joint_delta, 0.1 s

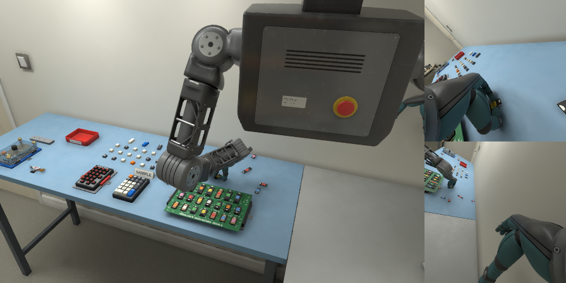R joints -5 127 -36 128 3 17 76, 353 -382 308, 1 0 -100, 64 77 0, 96, tips 15 -12 123, 21 106 124, 4 106 125, -13 107 122. L joints -29 13 -17 107 -36 -74 93, 286 282 -4, 0 0 -100, -47 -88 0, 6, tips 17 -31 106, 18 -61 108, 6 -43 75, -10 -40 66. Torso joints 577. Base. Camera -721 81 803, 83 19 -52, 23 -97 1

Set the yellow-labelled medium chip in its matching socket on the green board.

L499500500503500498499497t500499499i500502499m500500498r500500498
